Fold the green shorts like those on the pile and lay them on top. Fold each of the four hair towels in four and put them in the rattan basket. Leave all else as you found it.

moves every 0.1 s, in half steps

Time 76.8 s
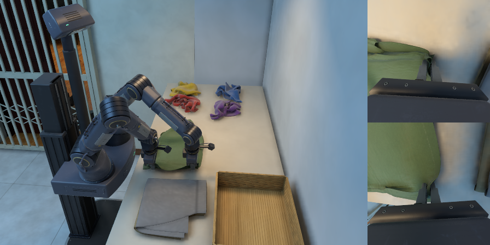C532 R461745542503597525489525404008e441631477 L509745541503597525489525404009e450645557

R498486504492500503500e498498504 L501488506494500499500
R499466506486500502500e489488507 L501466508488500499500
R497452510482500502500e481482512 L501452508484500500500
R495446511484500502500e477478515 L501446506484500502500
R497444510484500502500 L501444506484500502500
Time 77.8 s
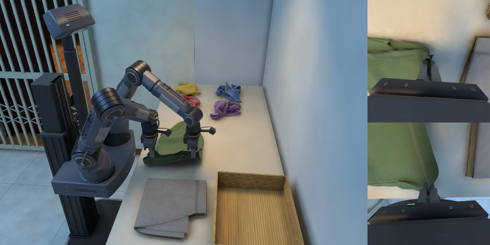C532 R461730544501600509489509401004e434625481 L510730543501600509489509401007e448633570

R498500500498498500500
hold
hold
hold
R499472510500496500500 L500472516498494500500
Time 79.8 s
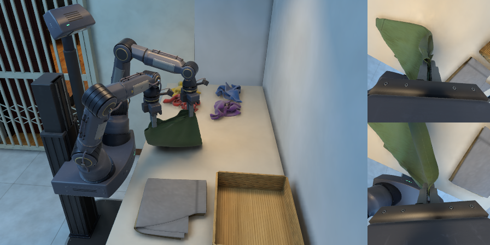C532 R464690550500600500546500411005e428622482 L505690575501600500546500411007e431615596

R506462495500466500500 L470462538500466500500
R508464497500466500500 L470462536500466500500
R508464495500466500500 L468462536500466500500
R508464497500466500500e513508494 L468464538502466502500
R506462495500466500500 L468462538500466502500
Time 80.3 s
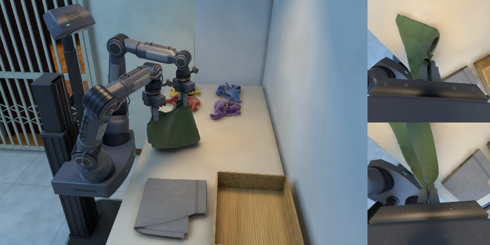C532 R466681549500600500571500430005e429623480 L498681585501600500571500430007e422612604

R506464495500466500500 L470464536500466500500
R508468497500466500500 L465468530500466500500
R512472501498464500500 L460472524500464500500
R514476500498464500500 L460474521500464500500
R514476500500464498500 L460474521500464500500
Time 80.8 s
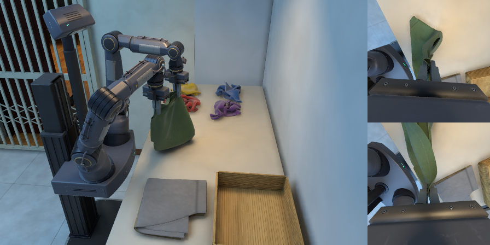C532 R469673549499600500589501455005e433625481 L489673592501600500589499455007e414611615

R514476500500464498500 L460474519502464500500
R514476500500464500500 L460474519500464500500e475504547
R514474500500464500500 L458474521500462500500e480508559
R512476501500466500500 L462476520500466502500e492514569
R506484501500478500500 L475486513500478502500
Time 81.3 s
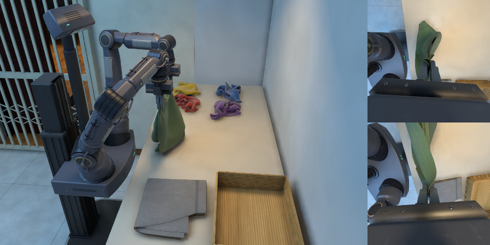C532 R473667549500600500599500485005e437627482 L480667597501600500599499485007e408613630

hold
hold
hold
hold
hold
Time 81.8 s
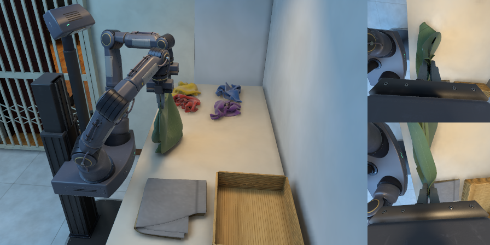C532 R474666549499600500599501489005e438627482 L478667598500600500599500489007e409614633

L498496500
R498492498e506498499 L498490500e500492498
R498480498e506486499 L498480500e500482498
R498466498e502470500 L498466500e500468498
R498456500e500458502 L496454500e498460498
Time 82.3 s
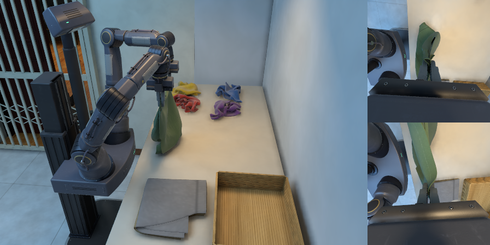C532 R474663549499600500599501489005e439624482 L479663598500600500599500489007e409611633

R498444500e500454504 L496444500e498454496
R498446498e500456504 L496446500e499454494
R498452498e500456502 L498452500e499456494
R498456498e500458500 L498456500e500456496
R498456498e502458500 L498456500e500456498
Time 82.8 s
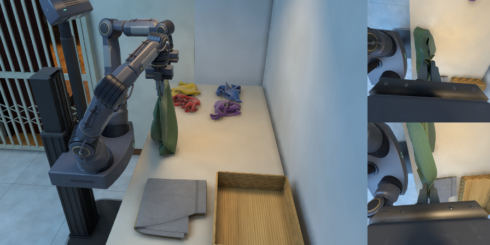C532 R474650549499600500599501489005e439613483 L479650598500600500599500489007e409599632

R498456498e502458500 L496456500e500456498
R498456498e500456500 L496456500e500456498
R498458500e500456500 L498456500e500456498
R496458500e500456500 L498456500e500456500
R496456498e502456500 L498456500e500456498
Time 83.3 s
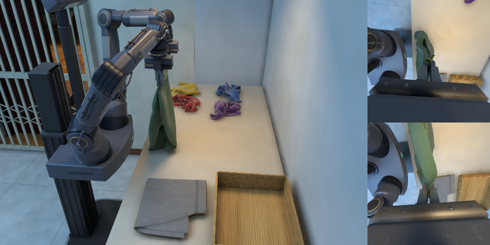C532 R474639549499600500599501489005e439601483 L479639598500600500599500489007e409588632

R498456498e500458500 L496456500e498458498
R498456498e500458500 L496454500e498458498
R498458498e502458500 L498458500e500456498
R498468498e502460498 L498468500e500456502
R498480500e502472498 L496480500e500470502
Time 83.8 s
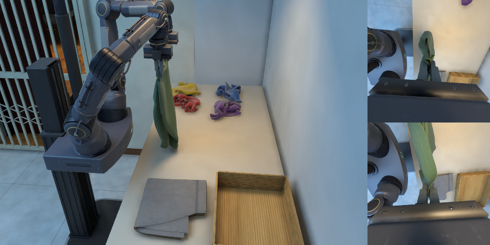C532 R474629549499600500599501489005e439590482 L479629598500600500599500489007e409577633

hold
L498496500
hold
hold
R496498498
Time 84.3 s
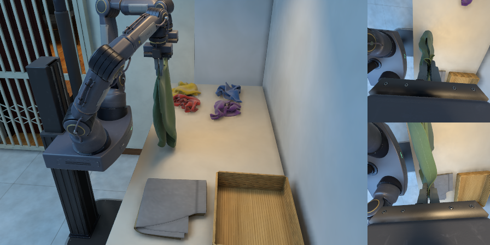C532 R474628549499600500599501489005e439589482 L479628598500600500599500489007e409575632

hold
hold
hold
hold
hold
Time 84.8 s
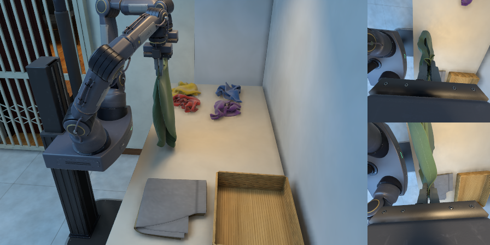C532 R474628549499600500599501489005e439589482 L479628598500600500599500489007e409575632

hold
hold
hold
hold
hold
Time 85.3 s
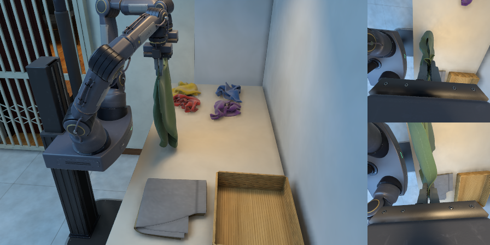C532 R474628549499600500599501489005e439589482 L479628598500600500599500489007e409575632

hold
hold
hold
hold
hold
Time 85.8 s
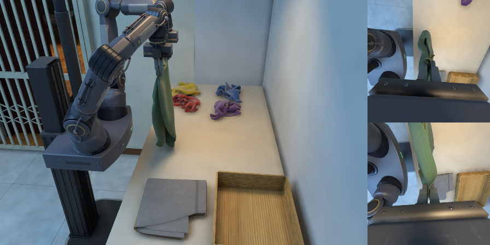C532 R474628549499600500599501489005e439589482 L479628598500600500599500489007e409575632

hold
hold
hold
hold
hold
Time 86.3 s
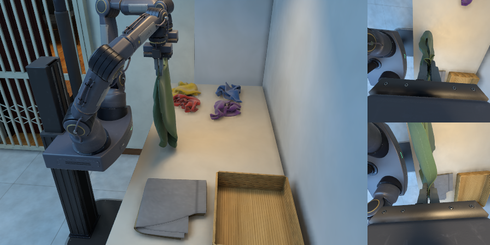C532 R474628549499600500599501489005e439589482 L479628598500600500599500489007e409575632

hold
hold
hold
hold
hold
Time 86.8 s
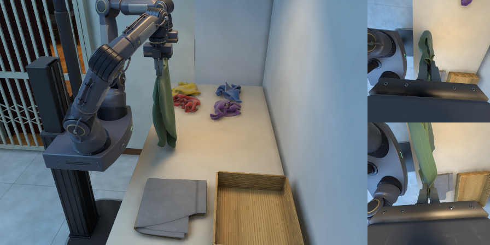C532 R474628549499600500599501489005e439589482 L479628598500600500599500489007e409575632

hold
hold
hold
hold
hold
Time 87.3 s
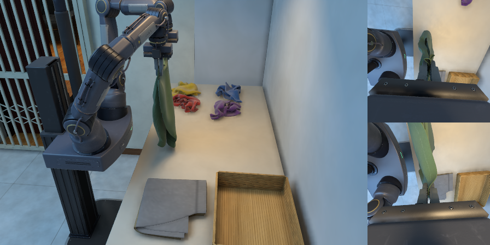C532 R474628549499600500599501489005e439589482 L479628598500600500599500489007e409575632

hold
hold
hold
hold
hold
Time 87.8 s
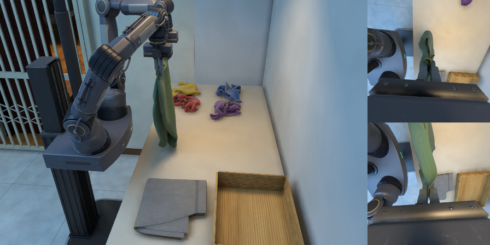C532 R474628549499600500599501489005e439589482 L479628598500600500599500489007e409575632

R500508498 L498508500
R502518498 L502518500
R504524498 L504522500
R506522497 L504520500
R512522497 L510520499
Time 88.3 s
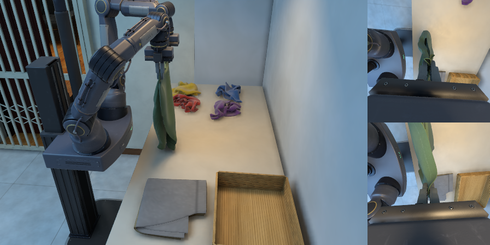C532 R475632549499600500599501489005e439590481 L480632598500600500599500489007e408574630

R520522498 L520522498
R524524495 L526524497
R526524495 L526522497
R524522495 L524520497
R524522497 L524520499
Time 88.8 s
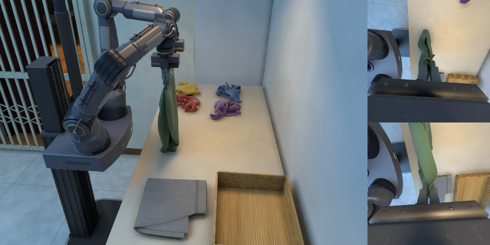C532 R481638548499600500599501489005e443592481 L486638597500600500599500489007e411572618

R526522497 L524522499
R526524497 L526522497
R528528495e524520499 L528526497
R530530495 L532530496
R534534494 L534534496
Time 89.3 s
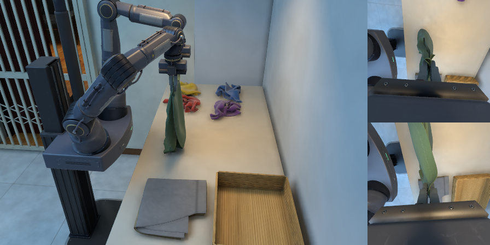C532 R489646547499600500599501489005e448597481 L494646596500600500599500489007e418573608

R534534496 L534534498
R534536496 L532534498
R534534496 L532534498
R532534495 L534532496
R534536494 L536534496
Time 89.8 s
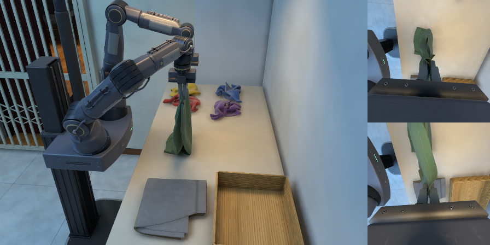C532 R498655546499600500599501489005e454601482 L503655595500600500599500489007e428575599

R538540494 L538538496
R542544495 L542544497
R546548495e533536506 L546546497
R548550495e533538508 L548548497
R546550493e529536509 L546548495
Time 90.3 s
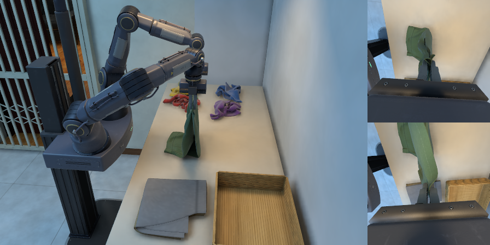C532 R510667545499600500599501489005e461609484 L515667594500600500599500489007e441581592

R544548493e527534511 L544548497
R546548495e528536513 L546546497
R546548495e526536515 L546546497
R546550495e526538517 L548548497
R542544493e524536515 L544544495
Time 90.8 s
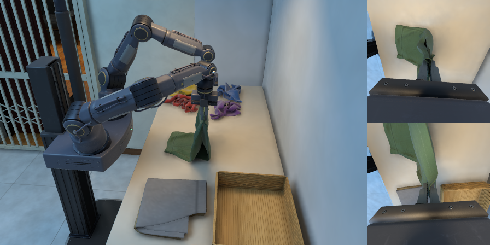C532 R522680544499600501599501489005e468618487 L527680593500600500599500489007e455590588

R526528495 L528526497
R508508497 L508508499
hold
hold
hold
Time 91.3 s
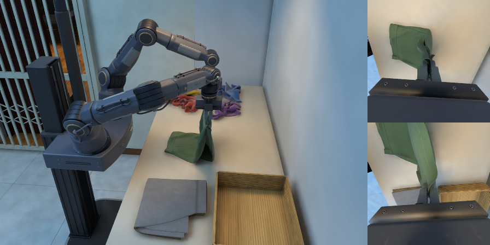C532 R526684543499600500599501489005e470621488 L531684592500600500599500489007e459593587

hold
hold
hold
hold
hold
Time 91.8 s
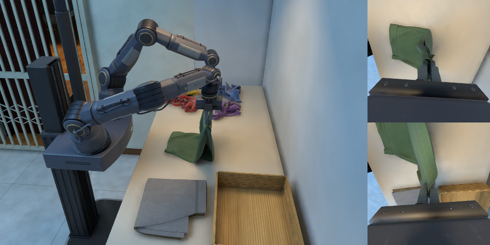C532 R526684543499600500599501489005e470621488 L531684592500600500599500489007e459593587

hold
hold
R510512501 L510510503
R524526501 L525526503
R532536502 L533536504
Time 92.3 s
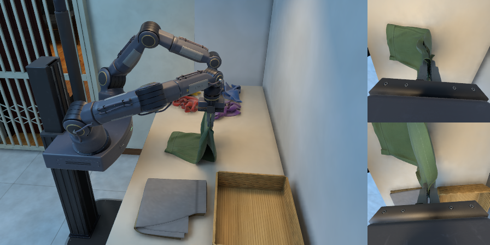C532 R529688543499600501599501489005e471623490 L534688592500600500599500489007e462596587

R530534503 L533534504
R528534501 L530534503
R526534501 L527534503
R510534503498500496500 L511534505500500496500
R492534505497500492500 L493534507499500492500
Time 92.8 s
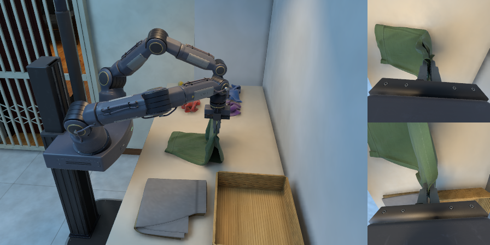C532 R535697544500600500599500488005e475630494 L540697593501600500599499489007e469603587

R481534506499500492500 L481532508501500492500
R476532505499498492500e498508480 L477532509501500492500
R466530504499500490500 L469530507499498490500
R454524505498500486500 L456524507498498486500
R444522504498500484500 L444522506498500484500
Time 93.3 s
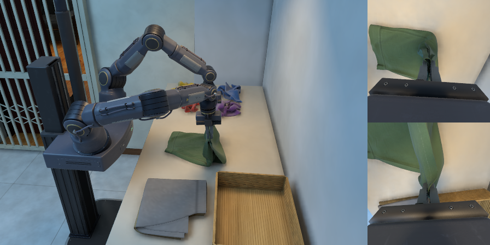C532 R527705546510599499599490489005e473628488 L532705595511599499599489489007e465599587

R442520504498500486500 L442520506498500484500
R444522504498500486500 L446522506498500486500
R444524504498500486500e489484487 L448524506498500486500
R446526504498500486500e493492491 L450528505500500486500
R450532503498500486500e496492498 L451532507500500486500
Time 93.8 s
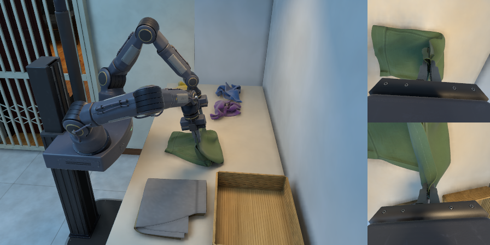C532 R514712547523597498597477489005e470623484 L519712596523597498597476489006e459592591

R454534505496500486500e499492506 L454534505499498488500
R454534505499500488500 L456534507499498488500
R452534505499500488500 L454536507498500486500
R454534503499500488500 L456534505498500486500
R460534504497500488500 L462534506499500488500
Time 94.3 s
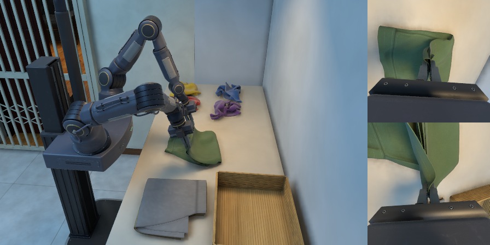C532 R503722548533594497594467489005e470622486 L508721597534594497593465490006e461592601

R468536504499500488500 L470534505499500488500
R474534503499500488500 L476534505499500488500
R474534501499500488500 L476536503499500488500
R474534501497500488500 L476536503499500488500
R476534501497500488500e518534516 L476536503499500490500
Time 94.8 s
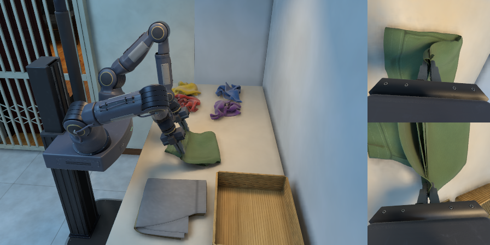C532 R496731549543590495590457490005e473626492 L501731598544590496589456490006e470600614

R478532500499500490500 L480532502499500490500
R482530500499500492500 L484530500499500490500
R486526500499500492500 L486526500499500492500
R488524499499500492500 L488526501499498494500
R490514499 L492516501500498496500
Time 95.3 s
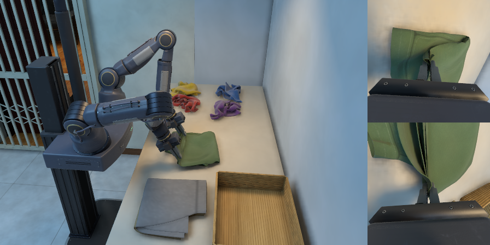C532 R493738550549587495586450491005e477635495 L498738599550587495586450490006e477610618

L496506500
hold
hold
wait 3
R500500498498500500523 L498498500500500500522
hold
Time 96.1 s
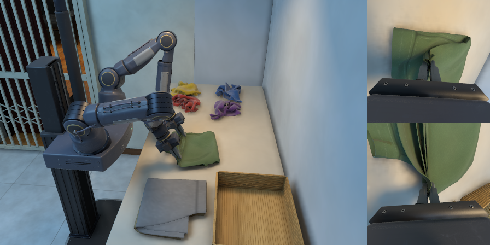C532 R493738550549587495586451491005e477635496 L498738599550587495586450490006e478612618

hold
hold
hold
hold
hold
R496498500
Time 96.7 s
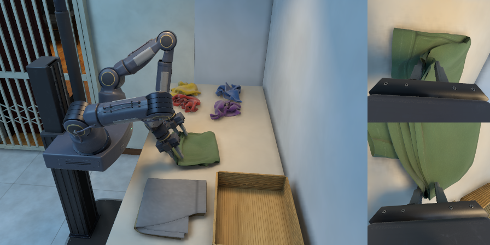C532 R493738549549587494586451491028e477635496 L498738599550587495586450491028e478612619

R494498501 L494500501
R492498501 L492500501
R490500501 L490498501
R480496502 L482494500
R466490504500502502500 L468490502500500502500
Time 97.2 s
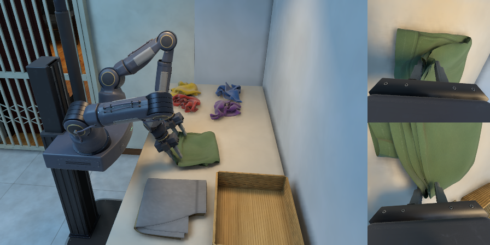C532 R490738550549587494587451491028e477635497 L496738599550587495586450491028e478612619

R458486505500502504500 L458488503500500504500
R458486503501500506500 L456486505501500506500
R466472502501500510500 L464472504501500510500
R478454502502500514500 L478454502502500516500
R484442502502500518500 L486444500502500518500
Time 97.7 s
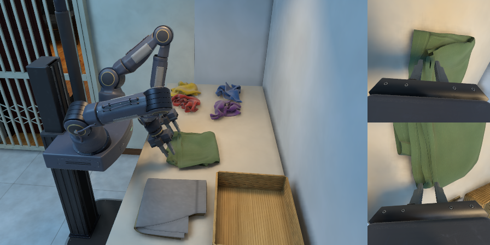C532 R482732551543590495590457490028e475629496 L487732600543590496590457490028e472603619

R488440499502500520509e472448463 L488440499502500520508
R510442497502500520500e471458455 L508442499502500520500
R540440494502500520517e470464451 L538440496502500520517
R558438494502500520500e473472455 L555438492502500520500
R559436491504500520509e478482462 L561434489502500518523
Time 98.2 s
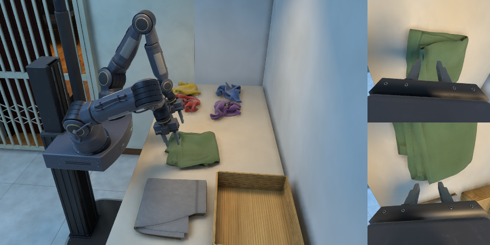C532 R487716550526597497596474489045e468618486 L492717600527596497596473490045e453586602

R557436492502500518500e485492470 L559434491502500518500
R558436494502500518508 L556434496502500520508
R560438495502500520500 L556436498502500520500
R558438494502500520508 L556438496502500520509
R558436494502500518500 L558436496502500520500
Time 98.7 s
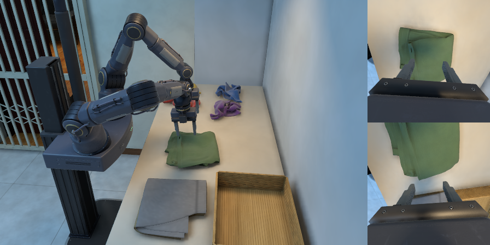C532 R503700548508600499599491489070e466618481 L508700598510599499599490489070e447587584

R556440494502500518500 L554440496504500520500
R538458496501500512500 L536458498504500514500
R514482498 L512482499
L498496500
hold
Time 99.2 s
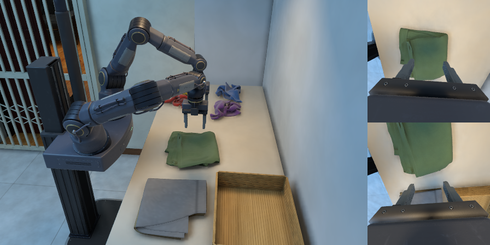C532 R511691547500600500599500489070e467618484 L516691597500600501599500489070e451590582

hold
R500506500e506516499 L498506500
R498518500e504528500 L498520500e504520502
R498536500e502540500 L498536500e504536502
R498546500e502546502 L498546500e504546502
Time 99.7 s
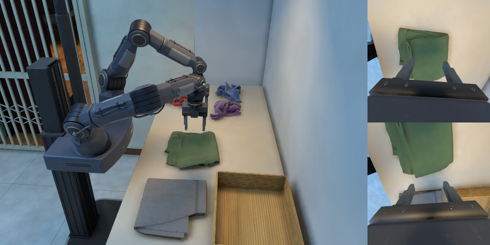C532 R511696547500600500599500489070e467623483 L516695597500600501599500489070e452594582

R498552500e504550502 L498552500e506550499
R498550500e502548502 L498550500e506548499
R498546500e502548502 L498546500e504548500
R498540500e502546502 L498540500e502546500
R498540498e500546502 L498540500e502546500
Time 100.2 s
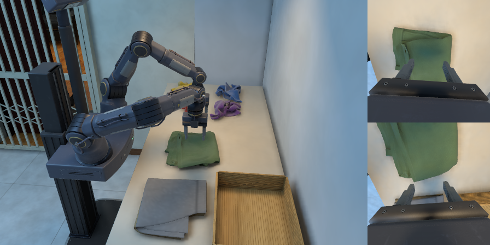C532 R511709547500600500599500489070e468635483 L516708597500600501599500489070e452606582

R498542498e502546502 L498542500e502546500
R498542500e502546502 L498540500e502546500
R498534500e500544502 L498534500e498544500
R498518500e498528502 L498518500e496530500
Le498514500
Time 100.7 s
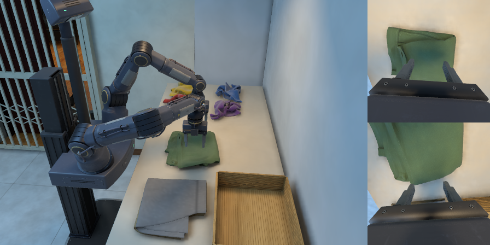C532 R511718547500600500599500489070e467645483 L516718597500600501599500489070e451616582

L498498500
hold
hold
R502502504500498502504 L502502502498498500504
R530516513500494504500 L521516510498496504500
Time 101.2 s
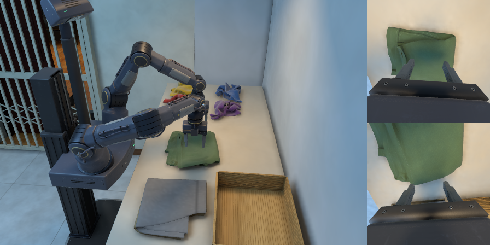C532 R511718547500600500599501489070e467646484 L517718597500600500599500489070e452616583

R559530524499490508508 L542532519499492510508
R574540530499490512500 L555542526501490512500
R576540532499490512504 L557542526499488512512
R572538528501490510500 L553538524499490510500
R567538527501490508500 L549538523499490510500
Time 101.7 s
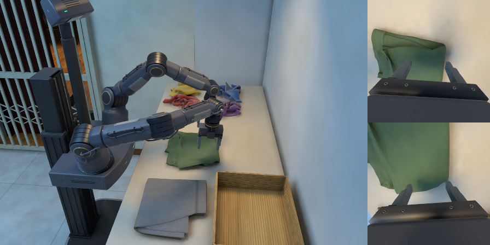C532 R529727554490599500599510498082e477660502 L530727603490600500600510498082e469631585

R542542517501492506500 L532542515501494506500
R517552508 L515550506
R502554500 L500554498
R498554498e506536499 L498554498
R498544498 L498542500
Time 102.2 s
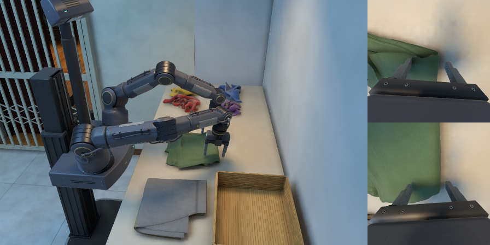C532 R535740556487599500599513501082e480671511 L534740605487599500599513501082e477641586

R498526498 L498526500
R498514500 L498514500
R498512500 L498512500
L498508500
hold
